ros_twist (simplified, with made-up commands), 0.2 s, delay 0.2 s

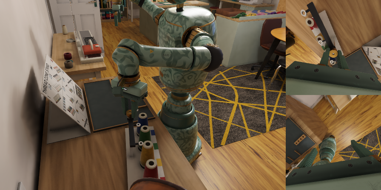R 361 -384 335, 0 0 -100, -34 -94 0, 110. L 477 550 245, 0 1 -100, 69 -72 0, 24. Base. Camera 581 1083 666, -23 -81 -54, -96 26 1

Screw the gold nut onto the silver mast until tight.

right_twist: {linear: {x: 0.000, y: 0.000, z: 0.000}, angular: {x: 0.00, y: 0.00, z: 0.00}}
right_gripper: {position: 0.110}
left_twist: {linear: {x: 0.001, y: 0.001, z: 0.004}, angular: {x: -0.01, y: 0.01, z: -1.98}}
left_gripper: {position: 0.000}
cmd_vel: {linear: {x: 0.000, y: 0.000}, angular: {z: 0.00}}
